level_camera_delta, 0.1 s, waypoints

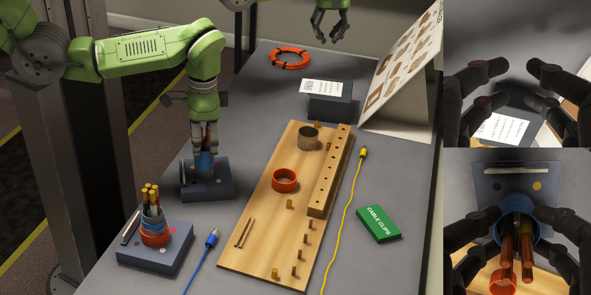R -40 707 933, -1 100 0, -12 0 99, 28, tips 19 -21 147, 18 22 147, -18 22 147, -18 -22 146. L 310 668 1409, 0 100 -1, 100 0 3, 15, tips 18 16 147, 18 -15 147, -18 -15 147, -18 15 147. Base. Camera 1626, 0 61 79, 100 0 0

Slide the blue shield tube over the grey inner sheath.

R500517500501500500485t500505499i500493498m500492498r500505499 L500500500500500500501t500501499i500500500m500500500r500500500 B500500500
